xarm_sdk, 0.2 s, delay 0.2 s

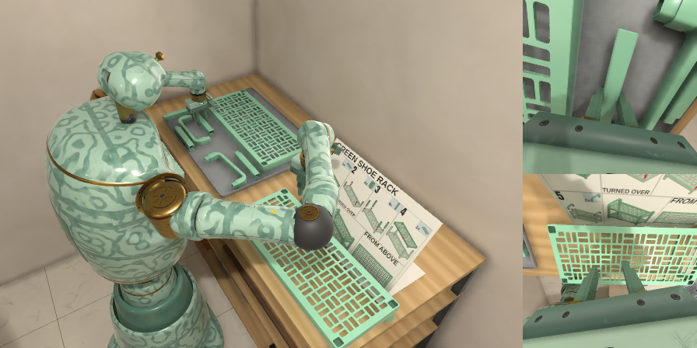R 466 -255 1008, -2 0 -100, 25 -97 0, 42. L 486 520 800, 0 -1 -100, -100 0 0, 24. Base. Camera -69 -850 1825, 39 62 -68, 84 -54 -1
right.set_servo_cartesian([466.2, -255.3, 1008.4, -180.0, 1.1, 14.4])
right.set_gripper_position(321)
left.set_servo_cartesian([486.5, 520.4, 800.3, -180.0, -0.3, -89.7])
left.set_gripper_position(183)
base.move(0.0, 0.0, 0.0)

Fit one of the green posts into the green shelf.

right.set_servo_cartesian([469.5, -241.6, 1013.9, -180.0, 1.1, 12.9])
left.set_servo_cartesian([487.0, 520.4, 806.8, -179.9, -0.2, -89.7])
left.set_gripper_position(0)
base.move(0.1, 0.2, 0.0)
